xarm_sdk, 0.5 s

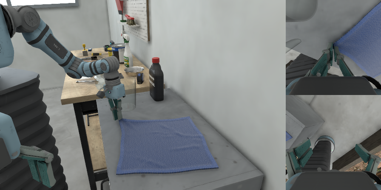R 553 -211 1126, 0 0 -100, 0 -100 0, 120. L 326 353 940, 8 -2 -100, 98 -20 8, 3. Camera 835 -284 1391, -47 79 -41, 87 49 -5
right.set_servo_cartesian([552.6, -211.4, 1126.4, -180.0, 0.1, 0.0])
right.set_gripper_position(850)
left.set_servo_cartesian([326.3, 353.3, 939.8, 175.2, 0.0, 78.7])
left.set_gripper_position(19)

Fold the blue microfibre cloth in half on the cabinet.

right.set_servo_cartesian([552.8, -211.9, 1126.4, -180.0, 0.1, 0.0])
left.set_servo_cartesian([381.2, 324.2, 1014.2, 164.1, -5.3, 70.6])
left.set_gripper_position(39)
